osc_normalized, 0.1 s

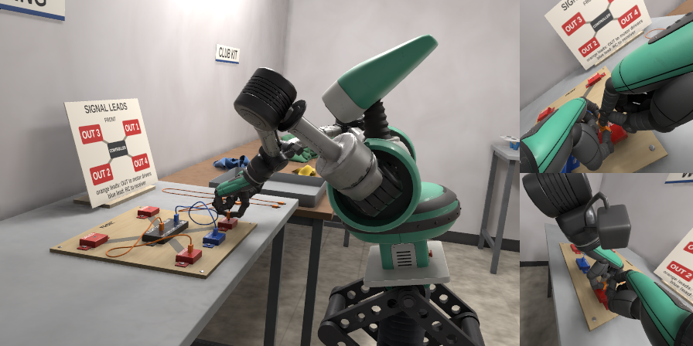R 409 -41 58, -8 41 -91, 69 68 25, 0, tips 26 81 92, 21 105 124, 6 43 75, -10 40 66, -22 39 59. L 447 18 31, 6 -9 -99, -100 -2 -5, 0, tips 17 -38 106, 19 -56 108, 6 -45 62, -10 -43 56, -22 -42 51. Base. Camera 46 1324 419, 24 -95 -19, -96 -26 8

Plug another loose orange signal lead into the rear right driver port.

[-0.002, 0.014, -0.018, 0.000, 0.000, 0.000, 1.00, 0.000, 0.000, 0.000, 0.000, 0.001, -0.007, 0.000, 0.000, 0.000, 0.000, 0.000, 0.000, 0.000, 0.000, 0.000, 0.000, -0.001, -0.003, 0.000, 0.000, 0.000, 1.00, 0.000, 0.000, 0.000, 0.000, 0.000, 0.000, 0.000, 0.000, 0.000, 0.000, 0.000, 0.000, 0.000, 0.000, 0.000, 0.000, 0.000, 0.000]
